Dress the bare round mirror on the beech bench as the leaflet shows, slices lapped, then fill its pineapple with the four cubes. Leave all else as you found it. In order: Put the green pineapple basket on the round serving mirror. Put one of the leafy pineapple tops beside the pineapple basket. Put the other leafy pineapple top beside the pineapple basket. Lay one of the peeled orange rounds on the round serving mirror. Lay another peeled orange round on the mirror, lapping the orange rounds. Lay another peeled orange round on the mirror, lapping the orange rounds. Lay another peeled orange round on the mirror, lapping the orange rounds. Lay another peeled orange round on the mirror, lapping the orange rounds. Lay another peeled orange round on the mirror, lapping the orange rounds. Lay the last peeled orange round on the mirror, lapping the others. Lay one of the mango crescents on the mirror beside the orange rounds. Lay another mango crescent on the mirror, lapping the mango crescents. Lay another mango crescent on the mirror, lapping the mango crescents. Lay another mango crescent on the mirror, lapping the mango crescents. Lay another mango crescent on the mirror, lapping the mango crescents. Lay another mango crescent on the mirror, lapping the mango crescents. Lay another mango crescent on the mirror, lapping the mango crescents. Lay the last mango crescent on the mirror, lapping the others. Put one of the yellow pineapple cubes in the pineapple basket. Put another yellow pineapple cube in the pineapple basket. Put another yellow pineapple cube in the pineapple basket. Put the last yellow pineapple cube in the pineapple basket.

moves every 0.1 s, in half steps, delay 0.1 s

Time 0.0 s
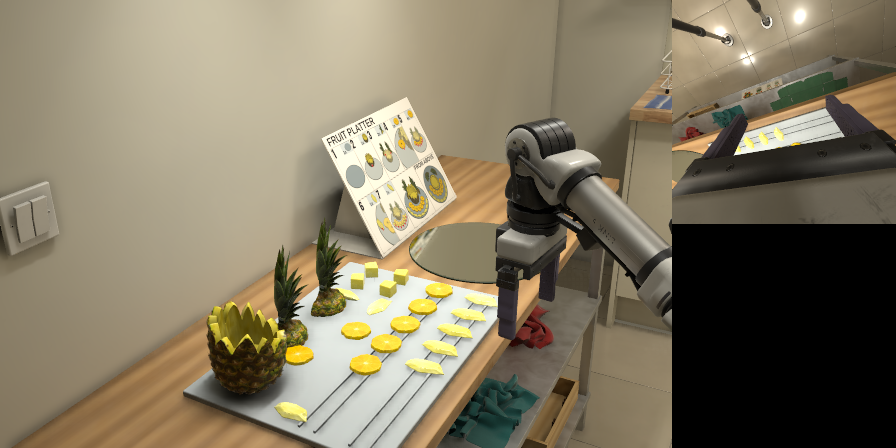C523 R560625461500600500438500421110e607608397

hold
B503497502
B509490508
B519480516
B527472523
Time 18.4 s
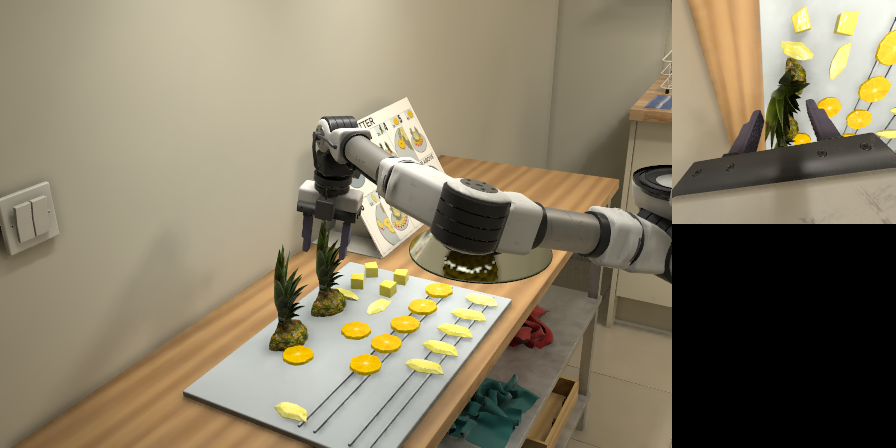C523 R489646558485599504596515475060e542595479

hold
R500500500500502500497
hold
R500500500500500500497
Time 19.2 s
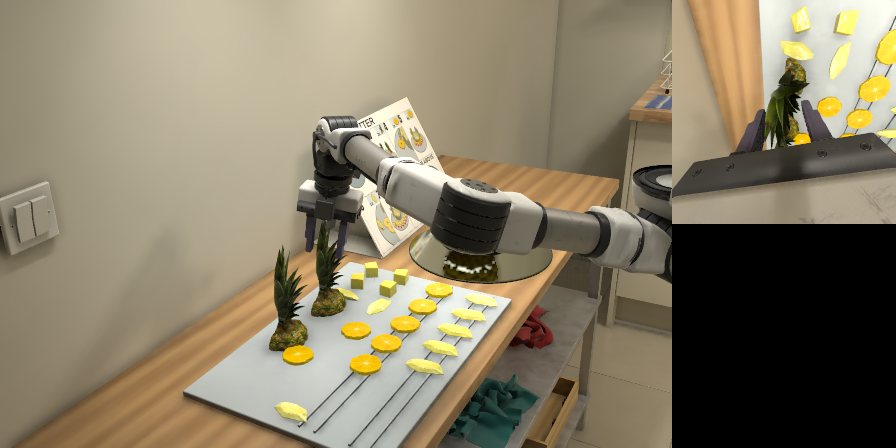C523 R489646558485599504596515475048e542595479

hold
R500500500500500500497
hold
R500500500500500500497
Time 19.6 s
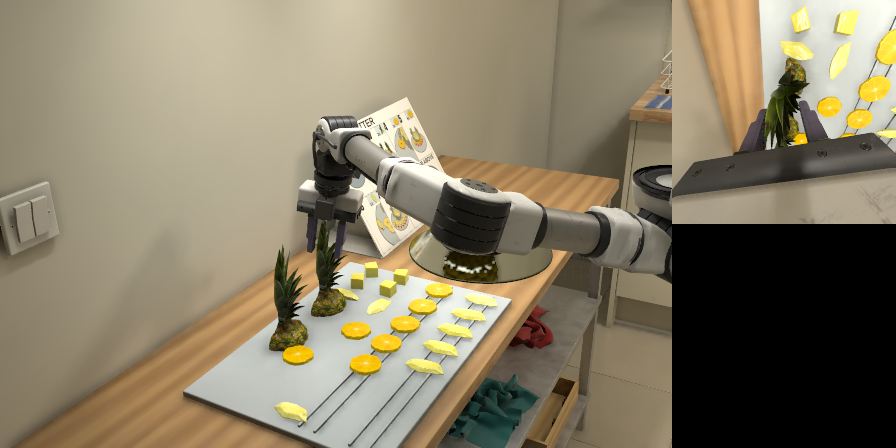C523 R489646558485599504596515475042e542595479

hold
R500500500500500500497
hold
R500500500500500500497
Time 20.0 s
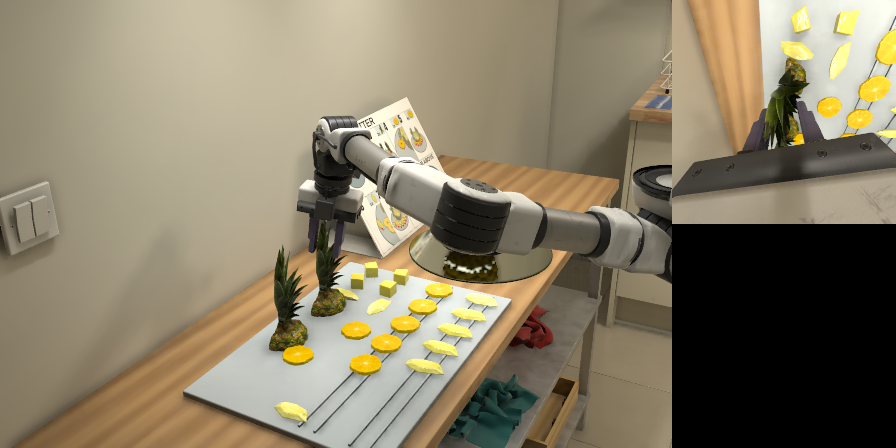C523 R489646558485599504596515475036e542595479

hold
R500500500500500500497
hold
R500500500500500500497
R500500500500500500497
R500500500500500500497
R500498500499500498497
R500482500499500498497
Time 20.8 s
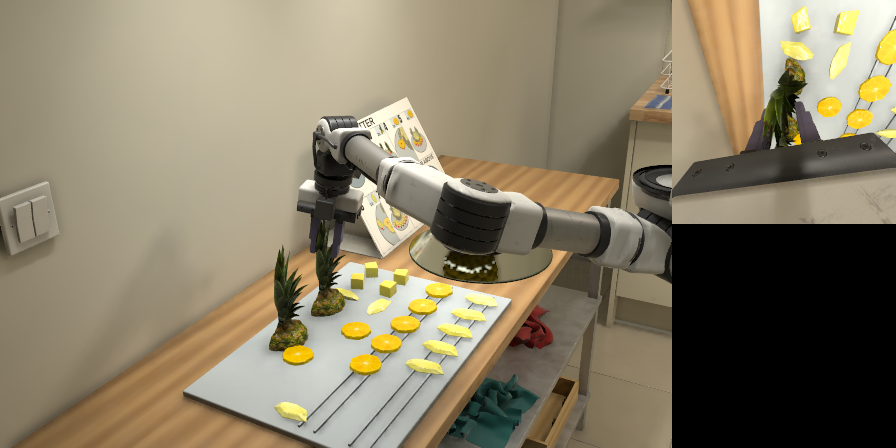C523 R489646558485599504596515475031e542595479

R500464500500500500497
R501452502501500502497
R501450502500500500497
R500468500500500500497
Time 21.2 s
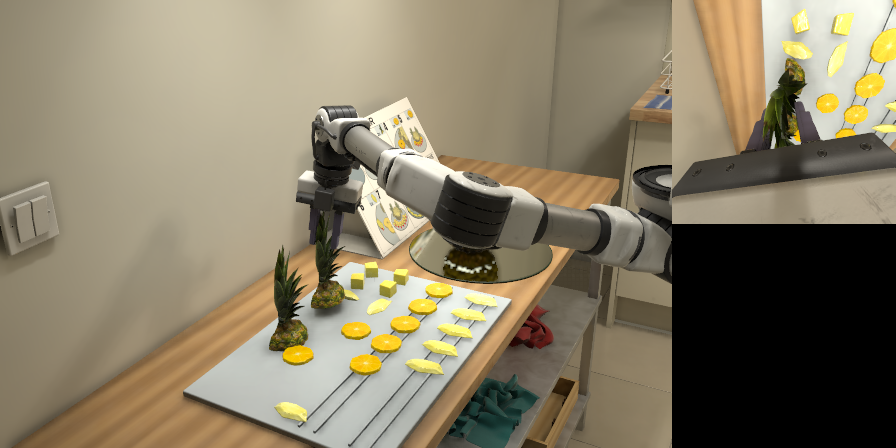C523 R489640558486599504596515475030e543592480

R500486500500500500497
R500498500500500500497
R500498500500500500497
R502500503500498500500
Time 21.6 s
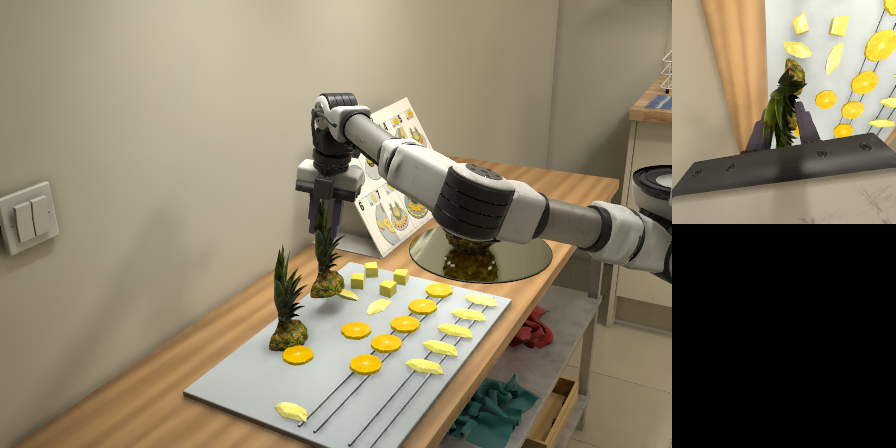C523 R489636559486599504596515475030e543591480

R512498518500486500497
R526498540500472500500
R537496560500458500500
R543496570501452502500
